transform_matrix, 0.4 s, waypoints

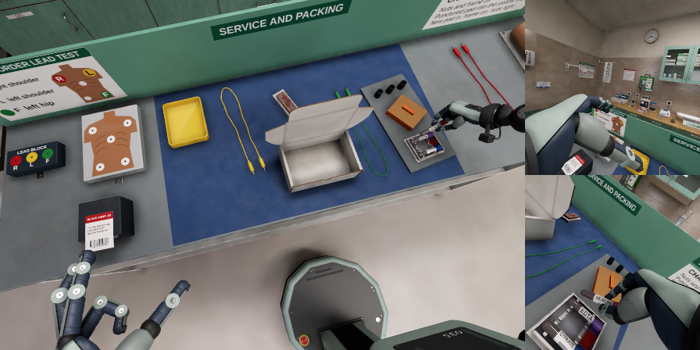R 586 -326 86, -1 27 -96, 98 20 4, 2, tips 12 29 104, 13 48 105, 6 38 53, -8 36 47. L 361 401 497, 83 -36 -42, -50 -82 -29, 81, tips 13 11 103, 20 -89 104, 5 -89 105, -8 -33 56. Base. Camera 350 261 779, 29 -5 -95, -24 -97 -2
right matrix: -0.208 0.978 -0.015 0.586 0.940 0.204 0.273 -0.326 0.270 0.043 -0.962 0.086; gripper: 0.002; thumb: 0.012 0.029 0.104; index: 0.013 0.048 0.105; middle: 0.006 0.038 0.053; ring: -0.008 0.036 0.047
left matrix: 0.234 -0.498 0.835 0.361 -0.451 -0.816 -0.361 0.401 0.861 -0.292 -0.416 0.497; gripper: 0.081; thumb: 0.013 0.011 0.103; index: 0.020 -0.089 0.104; middle: 0.005 -0.089 0.105; ring: -0.008 -0.033 0.056
base: 0.000 0.000 0.000

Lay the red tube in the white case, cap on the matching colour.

right matrix: -0.112 0.991 -0.071 0.555 0.863 0.132 0.488 -0.327 0.493 -0.006 -0.870 0.059; gripper: 0.000; thumb: 0.014 0.039 0.100; index: 0.015 0.038 0.101
left matrix: 0.235 -0.498 0.835 0.362 -0.450 -0.817 -0.361 0.400 0.861 -0.291 -0.416 0.497; thumb: 0.013 0.010 0.103; middle: 0.006 -0.089 0.105
